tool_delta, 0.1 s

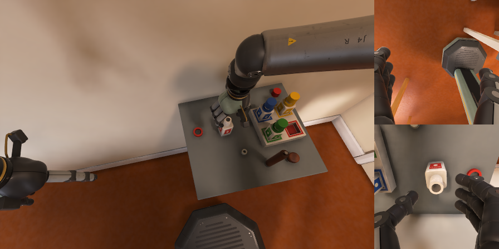R 114 567 285, -1 100 0, -96 -1 -28, 55, tips 0 -37 145, 23 36 146, 0 36 147, -23 36 146. L -333 430 44, 0 100 0, 98 0 22, 126, tips 0 76 145, 23 -74 147, 0 -74 147, -23 -74 147. Base. Camera 707, -5 91 41, 100 6 0

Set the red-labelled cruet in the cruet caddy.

R500499506500500500501t500500500i500500500m500500500r500500500 L500500500 B500500500
